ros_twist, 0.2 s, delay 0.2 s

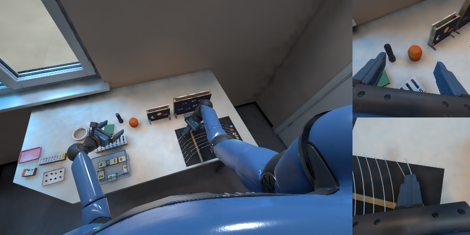R 504 -191 32, -22 59 -78, 94 34 -1, 0. L 579 194 168, 69 -51 -51, -67 -72 -17, 94. Base. Head -16 57. Camera 98 -19 893, 52 -15 -84, -28 -96 0

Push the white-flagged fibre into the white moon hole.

right_twist: {linear: {x: 0.000, y: -0.012, z: 0.062}, angular: {x: 0.00, y: 0.00, z: 0.00}}
right_gripper: {position: 0.000}
left_twist: {linear: {x: 0.000, y: 0.000, z: 0.000}, angular: {x: 0.00, y: 0.00, z: 0.00}}
left_gripper: {position: 0.094}
cmd_vel: {linear: {x: 0.000, y: 0.000}, angular: {z: 0.00}}
head: {pan: 0.00, tilt: 0.00}
